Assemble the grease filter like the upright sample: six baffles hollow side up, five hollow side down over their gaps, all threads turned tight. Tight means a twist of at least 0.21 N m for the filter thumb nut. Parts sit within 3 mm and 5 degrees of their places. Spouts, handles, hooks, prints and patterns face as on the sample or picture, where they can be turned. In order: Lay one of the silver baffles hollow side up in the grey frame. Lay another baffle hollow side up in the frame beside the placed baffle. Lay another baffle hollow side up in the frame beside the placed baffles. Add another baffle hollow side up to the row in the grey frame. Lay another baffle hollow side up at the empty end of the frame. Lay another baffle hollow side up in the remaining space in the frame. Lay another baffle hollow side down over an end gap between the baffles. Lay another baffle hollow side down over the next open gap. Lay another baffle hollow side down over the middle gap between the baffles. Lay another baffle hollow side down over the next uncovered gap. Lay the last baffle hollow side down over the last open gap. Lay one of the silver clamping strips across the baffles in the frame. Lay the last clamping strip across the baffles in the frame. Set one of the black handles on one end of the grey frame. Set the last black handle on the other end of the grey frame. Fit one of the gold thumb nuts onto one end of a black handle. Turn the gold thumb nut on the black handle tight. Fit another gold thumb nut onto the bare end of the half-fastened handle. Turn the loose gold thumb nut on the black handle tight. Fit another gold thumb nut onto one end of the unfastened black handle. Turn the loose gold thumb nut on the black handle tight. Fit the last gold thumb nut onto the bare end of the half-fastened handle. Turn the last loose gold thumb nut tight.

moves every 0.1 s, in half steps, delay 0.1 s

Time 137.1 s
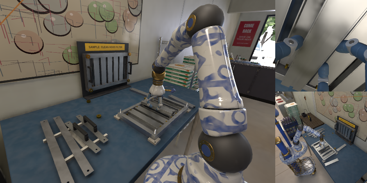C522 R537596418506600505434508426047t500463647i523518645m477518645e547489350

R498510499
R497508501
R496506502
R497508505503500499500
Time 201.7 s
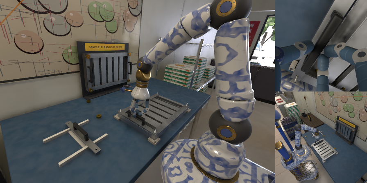C522 R507588386494600493568510573016t500477646i510508643m491508644e561479346

R487452494500482500500t500498501i509504503m489504502
R468464487502456501500i508503503m490503502
R452482480503432499500i505502501
R441494478503420499500i503501501m497501501
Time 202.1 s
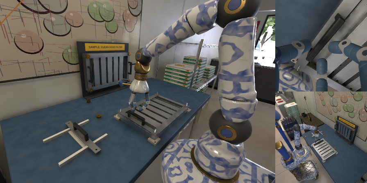C522 R503580384495600493549509587030t500475647i519512646m481512646e560479345

R439498477502416501500
R440500475502414501500
R440500475502416501500i501500500m499500500
R442500476502416501500
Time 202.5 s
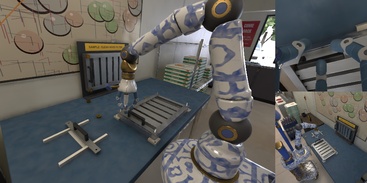C522 R490580379500600493489507599033t500475647i521512647m479513647e552482348

R439500477503416502500
R440502475502416504500
R440502475501416503500
R442500476501416503500
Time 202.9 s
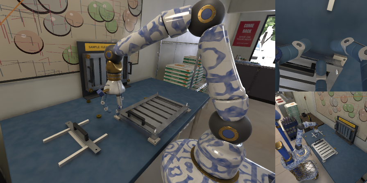C522 R477580374503600496432505573034t500475647i521512646m478512646e544486352

R439500477501416503500
R442500476500416504500
R442500476500416504500
R442500476500414504500e466530521
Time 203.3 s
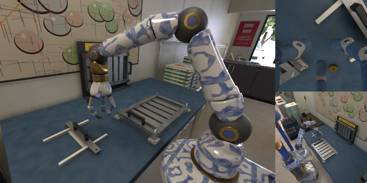C522 R464580369503600498402503519034t500475647i521512646m478512646e536492355

R440500475500416504500
R441500478500416504500
R442502476500416504500
R445518478500420504500
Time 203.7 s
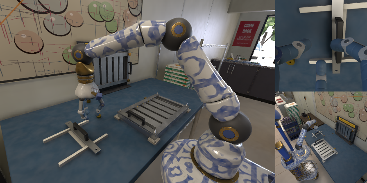C522 R451580364502600499409501458034t500475647i521512646m478512646e527500358

R452534480500430504500
R469546486501456503500
R487548494499480502500
R498530499499494502500
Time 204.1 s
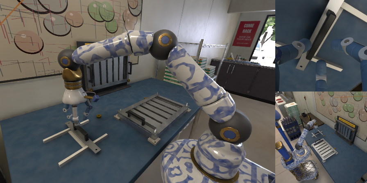C522 R442589360501600499436500423034t500475647i521512646m478512646e520507360

hold
hold
hold
R498514503
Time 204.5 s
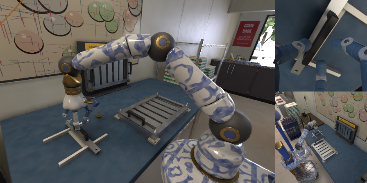C522 R442590360500600499436499423034t500475647i521512646m478512646e520507360

R494528506503500499500
R495534504
R500528500t500504499i498499500m502499500
R502516501t500506499i496498500m504498500
